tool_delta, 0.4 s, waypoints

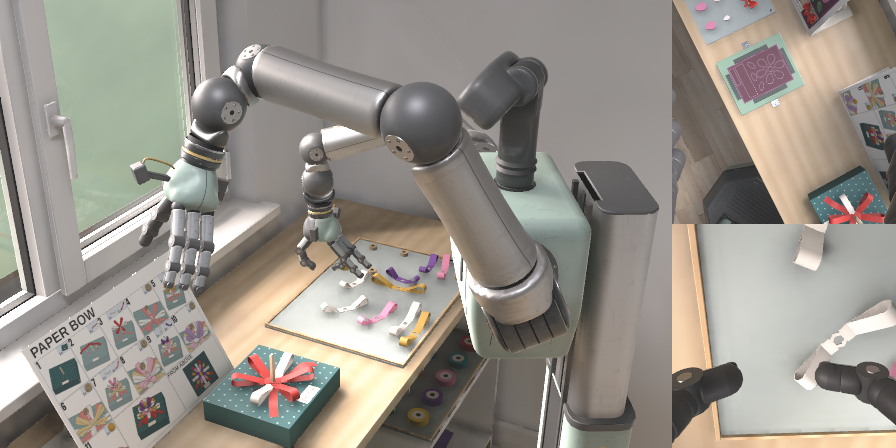R -33 1076 1891, 6 100 -5, 94 -8 -35, 42, tips 0 -34 132, 23 102 129, 0 25 130, -23 99 132. L -250 617 1122, -37 90 -23, -52 0 85, 126, tips 0 76 145, 23 -74 147, 0 -74 147, -23 -74 147. Base. Camera 1167, 0 45 89, 100 1 0

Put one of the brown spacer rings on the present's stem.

R644550524505505448497t500504497i500500500m500502501r500503497 L500500500 B500500500
